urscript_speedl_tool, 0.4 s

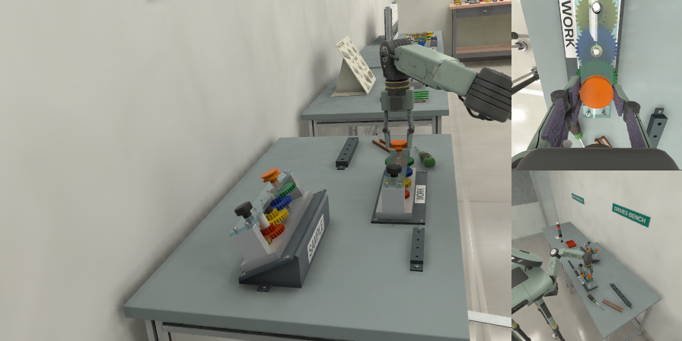R 354 441 1430, 0 100 0, -95 0 31, 45. Base. Camera 568, -4 32 95, 99 11 0

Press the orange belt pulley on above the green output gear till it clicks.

speedl(in_tool([0.000, -0.001, 0.024, 0.00, 0.00, 0.00]), a=5)
rq_move(183)
set_base([0.000, 0.000, 0.000])
